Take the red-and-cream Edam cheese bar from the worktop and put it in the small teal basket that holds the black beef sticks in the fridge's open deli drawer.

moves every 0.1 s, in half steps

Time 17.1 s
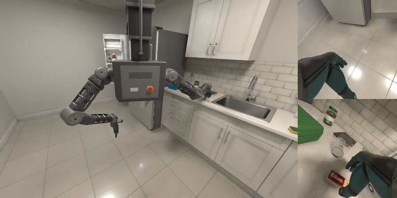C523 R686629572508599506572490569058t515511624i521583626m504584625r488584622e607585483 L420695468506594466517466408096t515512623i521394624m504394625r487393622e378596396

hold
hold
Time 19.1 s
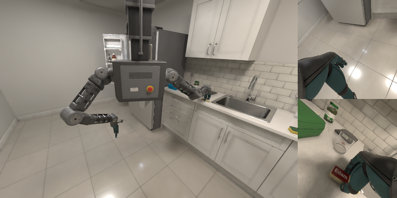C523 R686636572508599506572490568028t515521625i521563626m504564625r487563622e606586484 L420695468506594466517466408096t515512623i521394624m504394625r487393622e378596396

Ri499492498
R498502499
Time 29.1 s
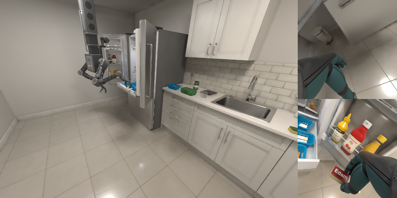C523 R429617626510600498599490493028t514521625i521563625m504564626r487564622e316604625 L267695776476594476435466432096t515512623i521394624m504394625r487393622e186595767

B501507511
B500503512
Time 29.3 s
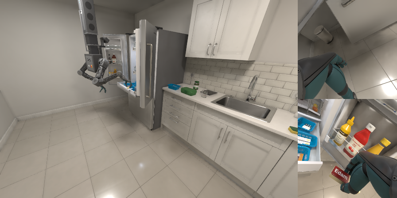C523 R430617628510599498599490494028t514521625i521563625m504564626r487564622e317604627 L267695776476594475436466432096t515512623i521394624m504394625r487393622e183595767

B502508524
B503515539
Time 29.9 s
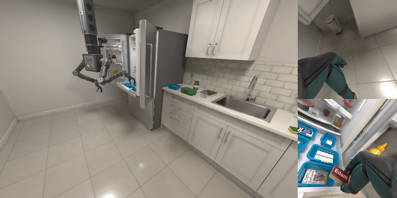C523 R437616675510599501598490518028t514521625i521563625m504564626r487564622e327604646 L244695781483594470453466418096t515512623i521394624m504394625r487393622e167595754

B512528574
B512527573
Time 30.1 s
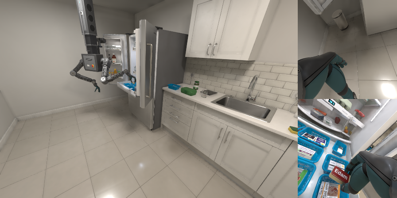C523 R438617693510600501596490526028t514521625i521563625m504564626r487564622e331604657 L236695783485594469460466415096t515512623i521394624m504394625r487393622e160595748

B513525569
B513521562
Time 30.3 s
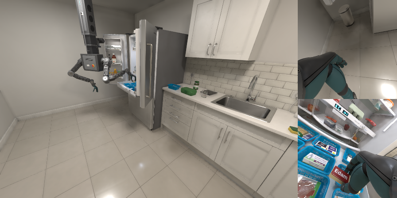C523 R436617722509600503592490538028t514521625i521563625m504564626r487564622e334604669 L224695783489594467472466410096t515512623i521394624m504394625r487393622e155595740

B512517553
B510513542
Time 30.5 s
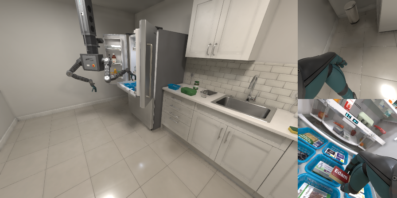C523 R434617738509600503589490545028t514521625i521563625m504564626r487564622e336604679 L218695784492594467479466408096t515512623i521394624m504394625r487393622e152595735

B507509529
B504504515
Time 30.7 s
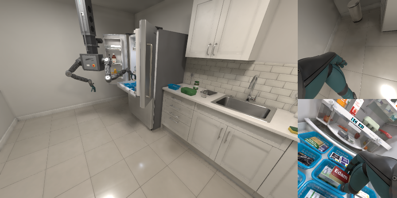C523 R432617746509600504587490549028t514521625i521563625m504564626r487564622e337604684 L214695784493594466482466408096t515512623i521394624m504394625r487393622e150595731

hold
hold
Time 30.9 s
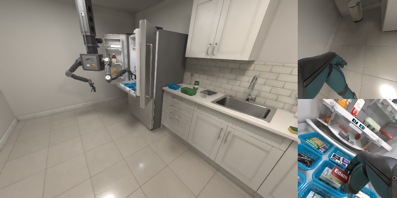C523 R432616747509599504587490549028t514521625i521563625m504564626r487564622e338604686 L215695784493594466483466408096t515512623i521394624m504394625r487393622e150595731

hold
hold
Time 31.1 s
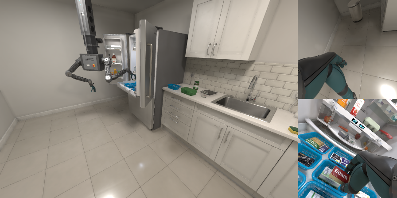C523 R432617746509599504587490549028t514521625i521563625m504564626r487564622e337604685 L215695783493594466483466408096t515512623i521394624m504394625r487393622e150596731

hold
hold
hold
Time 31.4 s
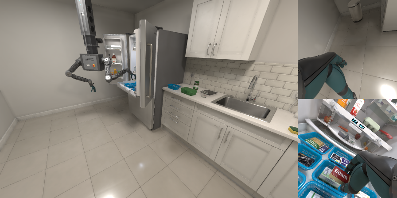C523 R432617746509599504587490549028t514521625i521563625m504564626r487564622e337604685 L215695784493594466483466408096t515512623i521394624m504394625r487393622e150596731

R496510528500498500500
R491520557
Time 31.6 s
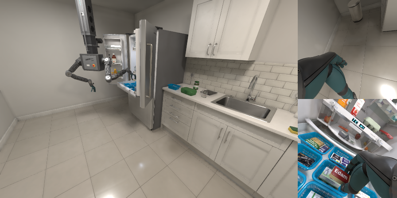C523 R432618749509600504586490549028t514521625i521563625m504564626r487564622e338604686 L215695783493594466483466408096t515512623i521394624m504394625r487393622e150596731

R488526579500496500500
R487530588500496500500
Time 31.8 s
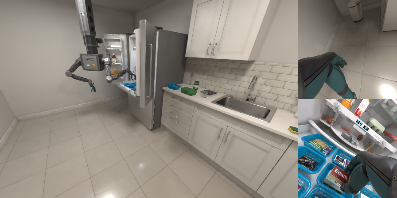C523 R431620757509600504586490550028t514521625i521563625m504564626r487564622e340606689 L215695784493594466483466408096t515512623i521394624m504394625r487393622e150596731

R487532592500496500500t502514497i500493498m500497499
R486532594500494500500
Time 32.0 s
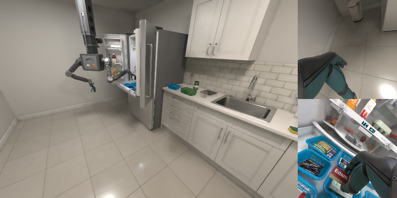C523 R429624767509600504585490552028t515521625i521563626m504564626r487564622e342609694 L215695784493594466483466408096t515512623i521394624m504394625r487393622e150596731

R486532594500494500500
R487532592500494500500
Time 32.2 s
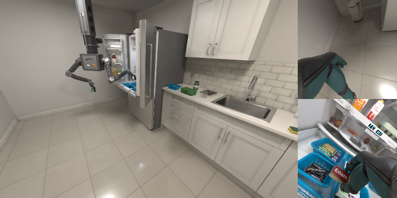C523 R428628777509600504584490554027t516521625i521563626m504564626r487564622e345611699 L215695784493594466483466408096t515512623i521394624m504394625r487393622e150596731

R487532592
R486536589503496499500
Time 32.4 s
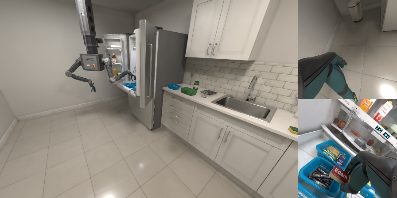C523 R426631787509600504583491555027t516521625i521563626m504564626r487564622e347613705 L215695784493594466483466408096t515512623i521394624m504394625r487393622e150596731

R487550580
R490564563500498500500t499514498
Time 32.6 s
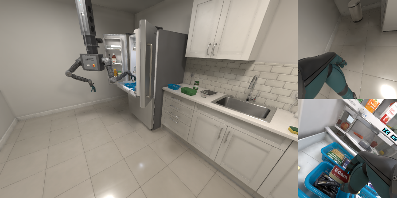C523 R425636797509599505582490556027t516521625i521563626m504564626r487564622e348615710 L215695784493594466483466408096t515512623i521394624m504394625r487393622e150596731

R493566536
R497560515
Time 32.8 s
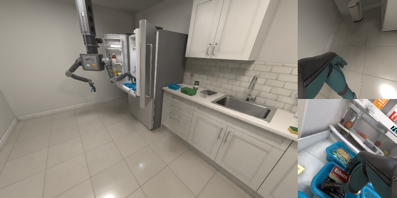C523 R424644801509600504582490556027t515521625i521563626m504564626r487564622e347616713 L215695784493594466483466408096t515512623i521394624m504394625r487393622e150596731

R499546502
R500532500
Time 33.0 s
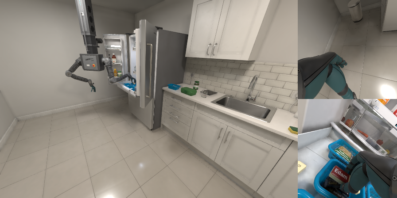C523 R424648802509600504582490556027t515521625i521563626m504564626r487564622e346617714 L215695784493594466483466408096t515512623i521394624m504394625r487393622e150596731

R500518500
hold
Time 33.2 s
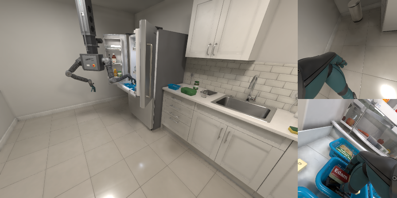C523 R424651802509600505582490556027t515521625i521563626m504564626r487564622e345617714 L215695784493594466483466408096t515512623i521394624m504394625r487393622e150596731

hold
hold
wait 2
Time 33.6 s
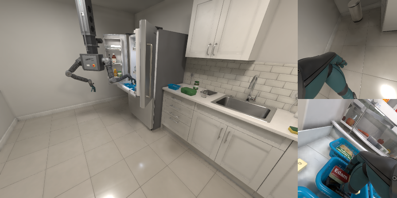C523 R424651802509600505582490556027t515521625i521563626m504564626r487564622e345617714 L215695784493594466483466408096t515512623i521394624m504394625r487393622e150596731

R501504498
R501508498
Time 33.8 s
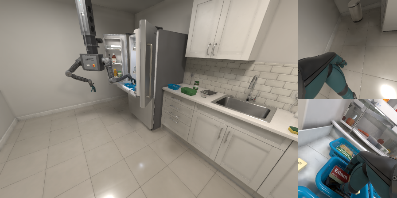C523 R424652801509600505582490556027t515521625i521563626m504564626r487564622e345617714 L215695784493594466483466408096t515512623i521394624m504394625r487393622e150596731

R501510498
R501510498
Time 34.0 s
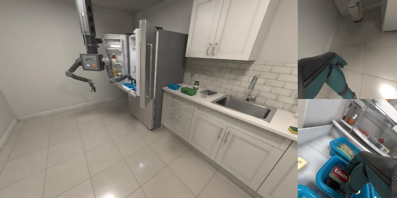C523 R424653801509600505582490556027t515521625i521563626m504564626r487564622e345617713 L215695784493594466483466408096t515512623i521394624m504394625r487393622e150596731

R501510498
R501510498
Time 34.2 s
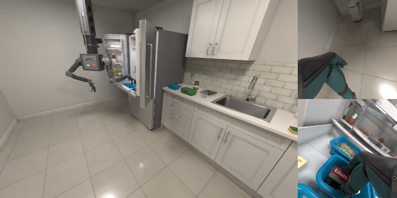C523 R424654801509600505582490556027t515521625i521563626m504564626r487564622e344617713 L215695784493594466483466408096t515512623i521394624m504394625r487393622e150596731

R500510500
R500510500
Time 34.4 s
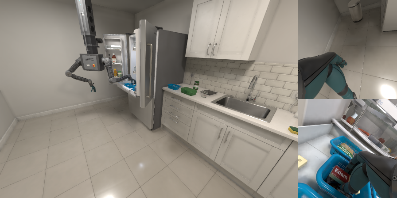C523 R424655801509599505582490556027t515521625i521563626m504564626r487564622e344617713 L215695784493594466483466408096t515512623i521394624m504394625r487393622e150596731

R500498500
R498498499
